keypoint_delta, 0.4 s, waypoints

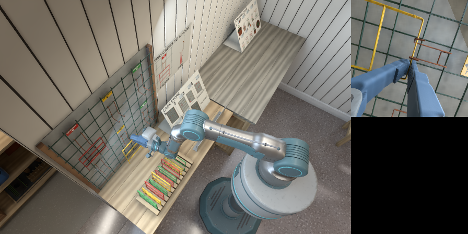R -224 1225 567, -93 9 37, -8 -100 5, 2. Base. Camera 1467, 2 87 50, 100 -2 0

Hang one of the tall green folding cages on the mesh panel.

R499498500502515499500486501 B500500500
